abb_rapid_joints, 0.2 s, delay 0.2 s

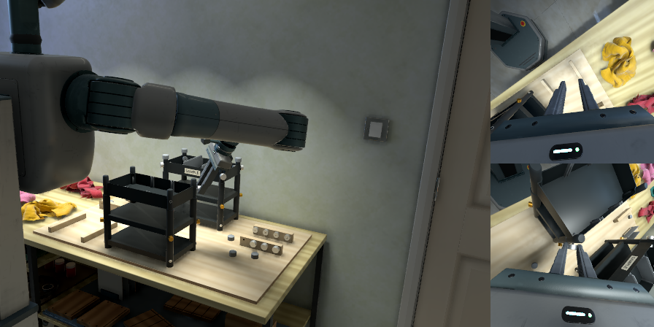R joints 79 44 -92 99 99 -59 -90, 607 -133 1030, -2 47 -88, 66 67 34, 23. L joints 31 66 -35 121 71 -99 -162, 462 418 1013, 0 0 -100, 42 91 0, 32. Torso joints 867. Base. Camera -626 -879 1511, 87 41 -26, 44 -90 5
T_ROB_R: MoveAbsJ [78.5,43.9,-92.1,98.9,99.2,-59.3,-89.7], vmax, fine, tool0;
T_ROB_R: g_MoveTo 23.0;
T_ROB_L: MoveAbsJ [30.9,65.8,-34.8,121.1,71.4,-99.1,-162.0], vmax, fine, tool0;
T_ROB_L: g_MoveTo 31.9;
Set_torso [866.8];
Set_base [0.0,0.0,0.0];

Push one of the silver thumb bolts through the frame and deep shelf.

T_ROB_R: MoveAbsJ [78.5,43.8,-92.1,99.3,99.0,-59.2,-89.2], vmax, fine, tool0;
T_ROB_R: g_MoveTo 0.5;
T_ROB_L: MoveAbsJ [30.9,65.7,-34.9,121.1,71.3,-99.2,-161.9], vmax, fine, tool0;
Set_base [0.0,-0.1,0.0];
